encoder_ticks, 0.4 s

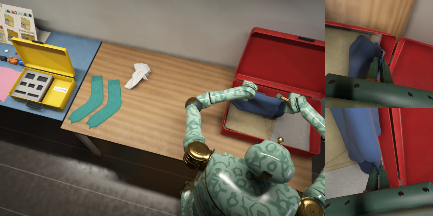R joints 102 20 -98 78 -131 75 -57, 666 -78 193, 51 9 -86, 84 16 52, 5. L joints 76 29 -61 95 81 -115 11, 623 167 193, 51 8 -86, 84 16 51, 7. Torso joints 291. Base. Camera -238 221 1457, 38 22 -90, 48 -88 -2
3212,2279,929,2935,553,2897,1396,5,2917,2380,1353,3131,2967,739,2174,7,291,0,0,2048

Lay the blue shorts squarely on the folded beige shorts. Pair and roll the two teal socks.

3203,2299,917,2984,544,2907,1422,0,2894,2394,1340,3170,2980,728,2209,4,291,0,0,2048
